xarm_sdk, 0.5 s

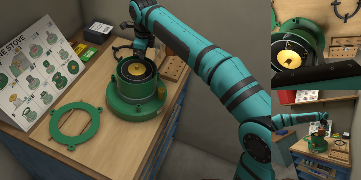R 484 -477 178, 0 0 -100, -8 -100 0, 10. Camera 366 248 827, 13 -64 -75, -98 -20 0
arm.set_servo_cartesian([484.4, -477.2, 177.7, -179.9, -0.1, -4.7])
arm.set_gripper_position(80)

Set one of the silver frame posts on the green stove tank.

arm.set_servo_cartesian([485.0, -477.4, 206.3, -179.9, -0.2, -4.7])
